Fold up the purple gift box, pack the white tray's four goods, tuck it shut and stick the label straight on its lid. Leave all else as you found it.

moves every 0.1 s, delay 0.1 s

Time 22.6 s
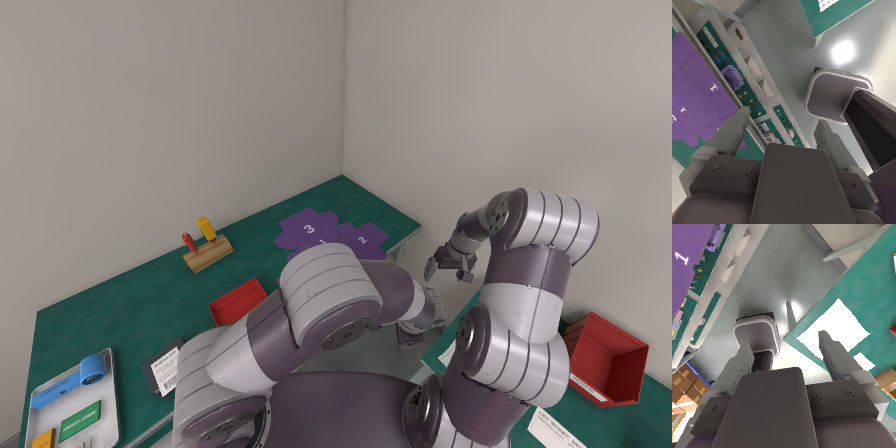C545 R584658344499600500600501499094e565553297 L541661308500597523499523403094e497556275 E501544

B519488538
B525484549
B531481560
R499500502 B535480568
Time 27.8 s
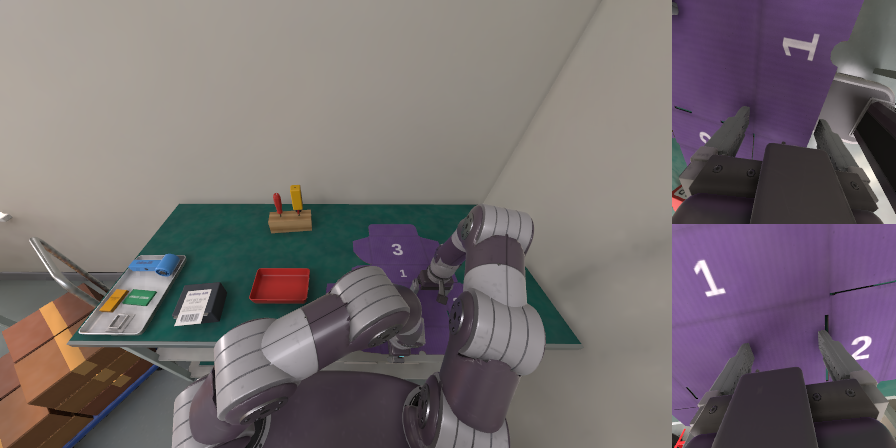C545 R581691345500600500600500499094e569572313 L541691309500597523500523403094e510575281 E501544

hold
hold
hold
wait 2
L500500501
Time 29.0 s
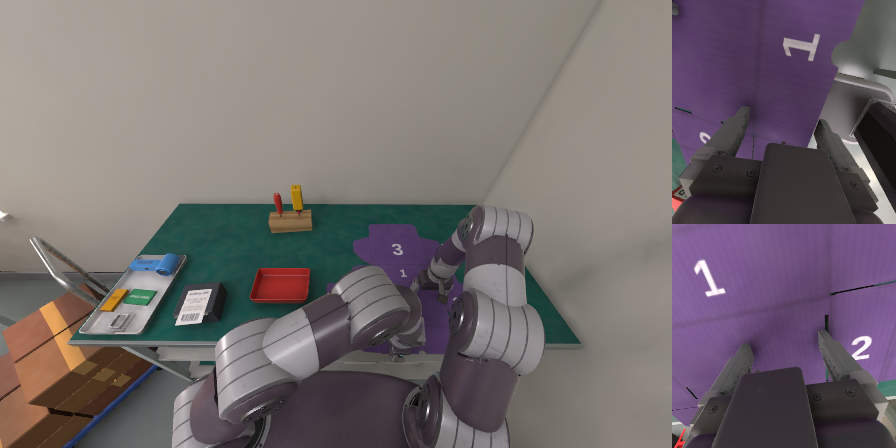C545 R581691346500600500600500499094e569573314 L542691310500597523500523403094e511576282 E501544

L500495510
L500490505
L501484506
L501481508
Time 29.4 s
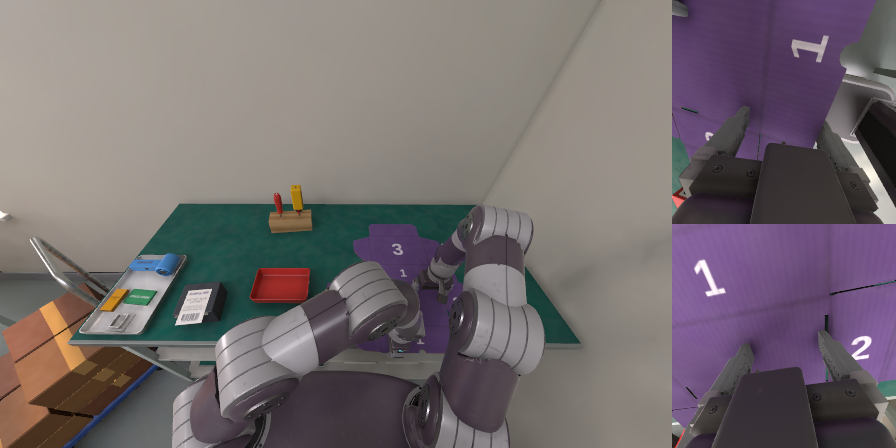C545 R581691346500600500600500499094e569573314 L541689312500597522499522403094e510575284 E501544

L501478511
L501476515
L502475520
L502476524501500499500
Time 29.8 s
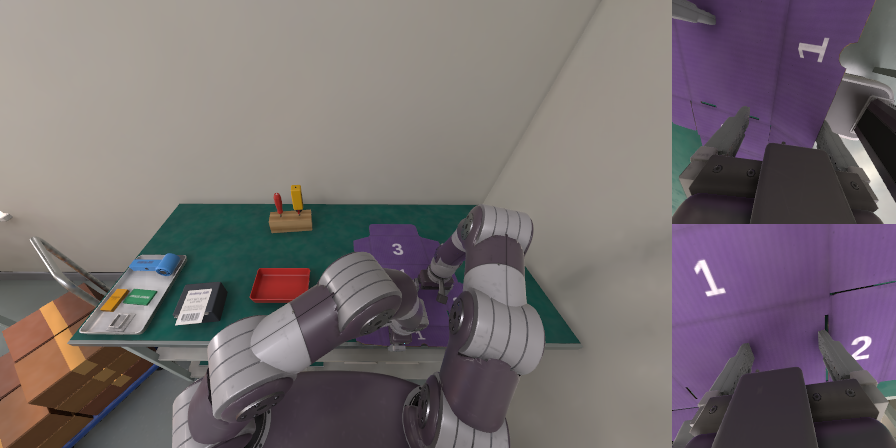C545 R581691346500600500600500498094e569573314 L541681315500598522499522402094e506569284 E501544

L502478530
L502481534
L501487535
L501494535
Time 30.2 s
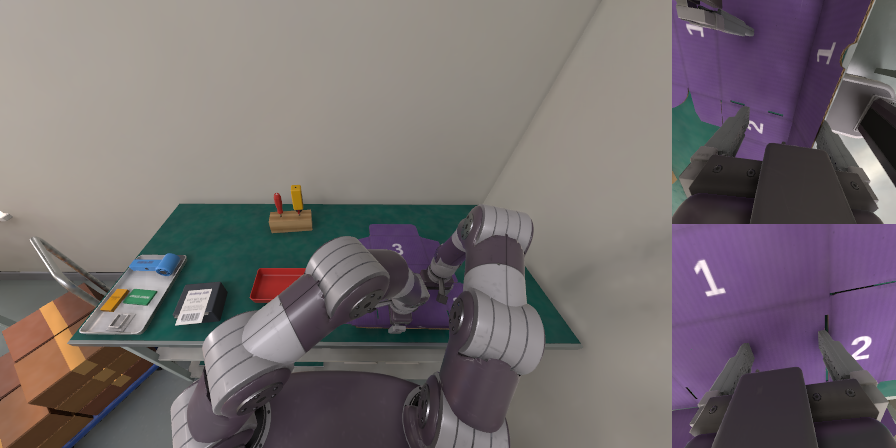C545 R581691346500600500600500498094e569573314 L542672325500598521499521402094e503566288 E501544

L501501534
L501506532
L500512529
L500516526
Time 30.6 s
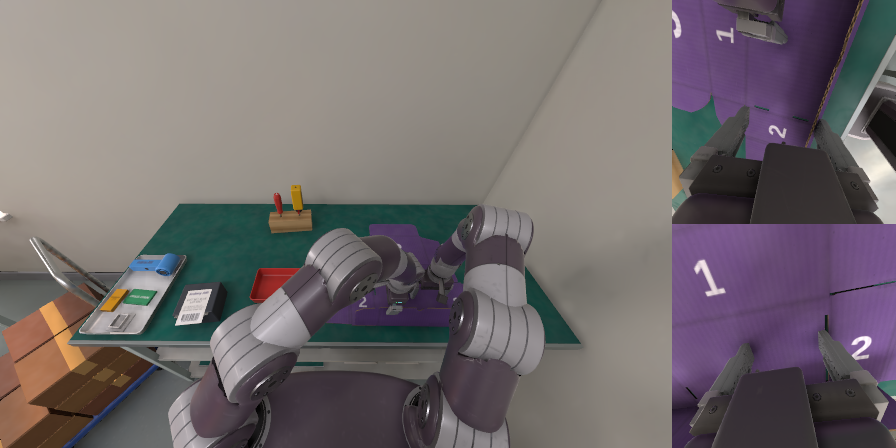C545 R581691346500600500600500498094e569573314 L542672338500598521499521402094e502569294 E501544

L500519522
L500520517
L500517513
hold
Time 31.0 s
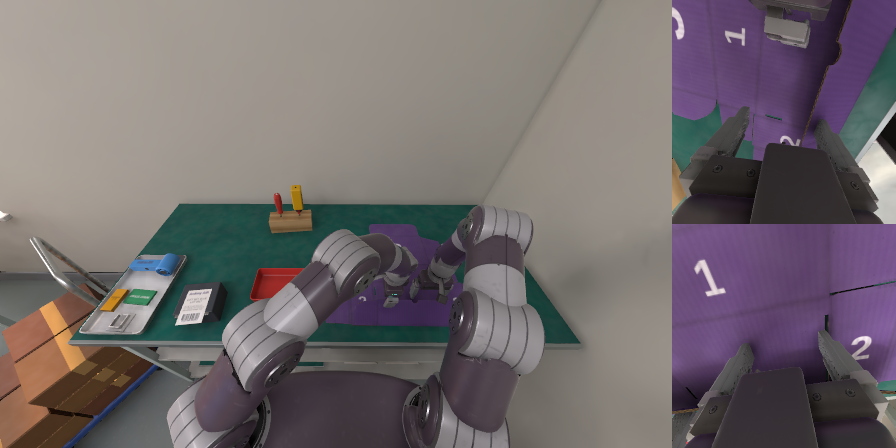C545 R581691346500600501600500498094e569573315 L542677346500598520499520402094e503576301 E501544

L500497502
L500479491
L500464478
L498461468502498500500
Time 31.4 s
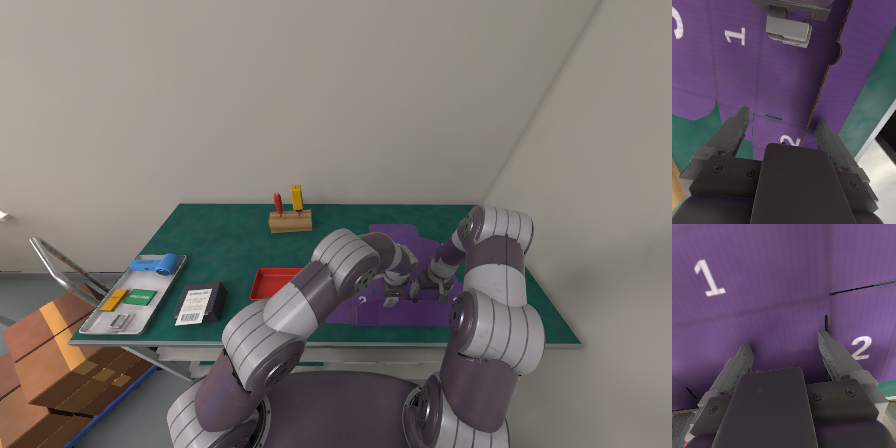C545 R581691345500600500600500498094e569572314 L542675344500598520499520402094e503574299 E501544

L489474467499486498500
L478488470495473496500
L473496472493466495500
L471498472493465495500
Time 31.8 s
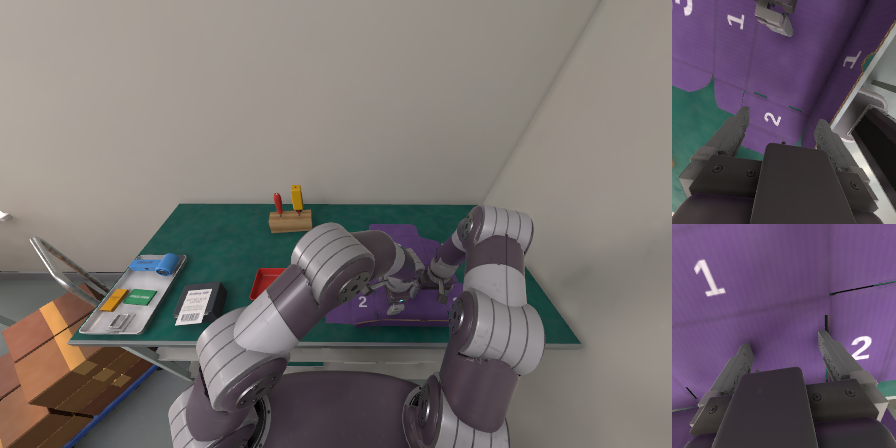C545 R581691346500600500600500498094e569573314 L537664332500598519518519404094e497562290 E501544

L465500469492469496500
L459504466491474497500
L456514465490482499500
L459525468491490500500
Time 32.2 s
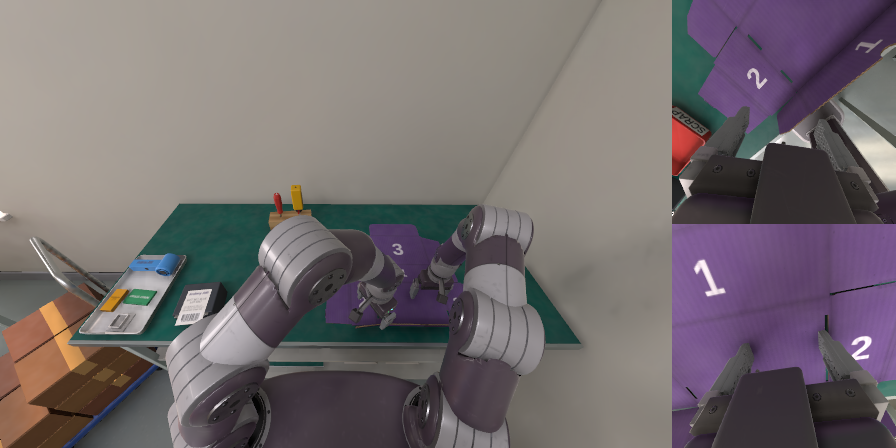C545 R581691346500600500600500498094e569573314 L524664319500600509559507420094e489555286 E501544

L473541479494495500500
L488551493497497500500
L494544507499493501500
L493528516499486501500
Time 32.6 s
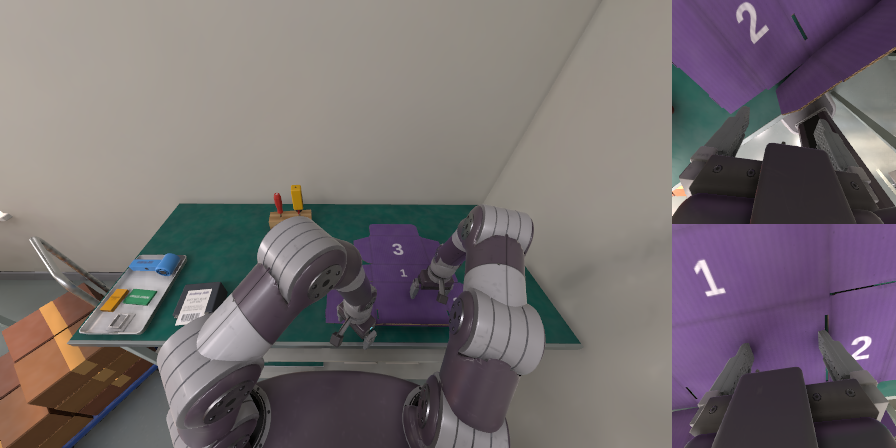C545 R581691346500600500600500498094e569573314 L512679310501600500567500426094e490560290 E501544

L492513521500479500500
L491506523500473500500
L489501524501469500500
L487500523500467500500
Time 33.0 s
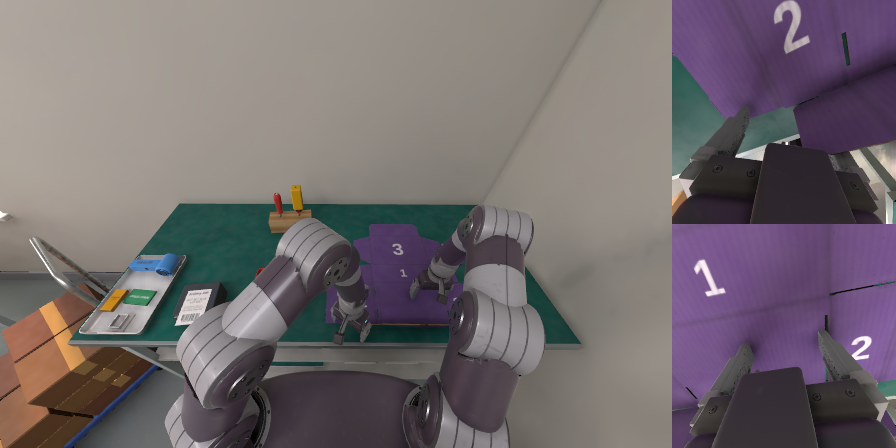C545 R581691346500600500600500498094e569573314 L509687318500600499585500447094e491567298 E501544

L493500522500466500500
L503500521500468500500
L517500523501479500500
L527500525
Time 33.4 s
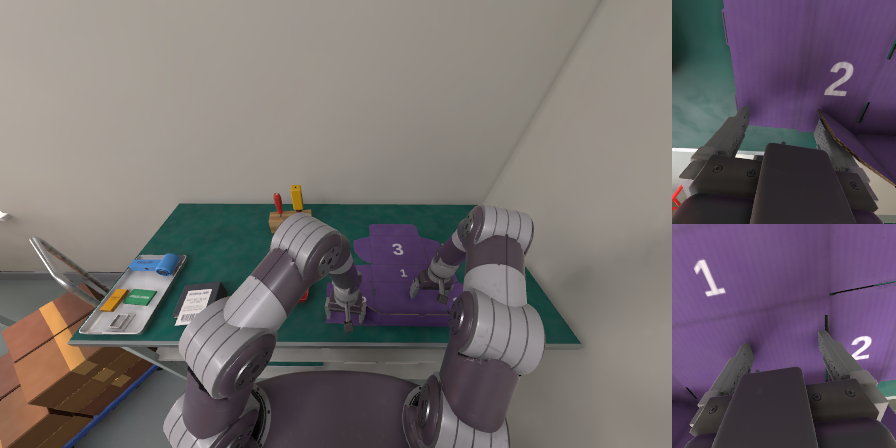C545 R581691346500600500600500498094e569573314 L507688327500600499600500492094e488569303 E501544

L533500519500499500500
L534500511
L532500502
L530500495
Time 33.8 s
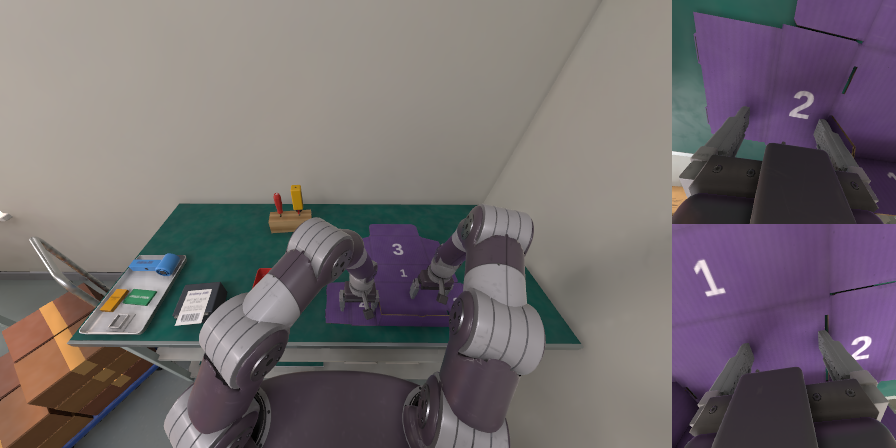C545 R581691345500600500600500498094e569572314 L519688334499600500600501499094e494574304 E501544

L527499488
L523500483
L517500481
L512500484
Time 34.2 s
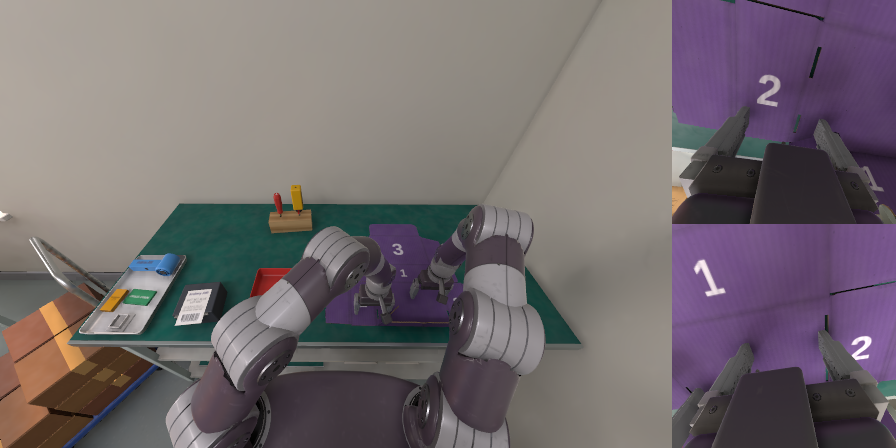C545 R581691346500600500600500498094e569572314 L530687330499600500600501499094e500576301 E501544

L505498501
L500496523
L496497544500500499500
L493499558501500499500
